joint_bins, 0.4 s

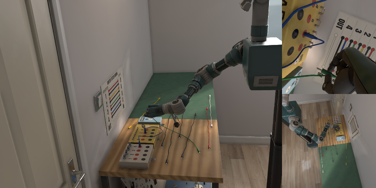R joints 51 29 -87 89 -21 -77 27, 636 -139 137, 52 -77 -36, 83 55 1, 0, tips 18 35 106, 19 55 108, 7 45 63, -11 43 56, -22 42 51. Torso joints 874. Base. Camera 318 1413 851, 21 -91 -34, -98 -20 -8

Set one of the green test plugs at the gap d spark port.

128 89 126 68 123 120 143 0 128 128 128 128 128 128 128 128 128 128 128 128 128 128 128 128 128 128 128
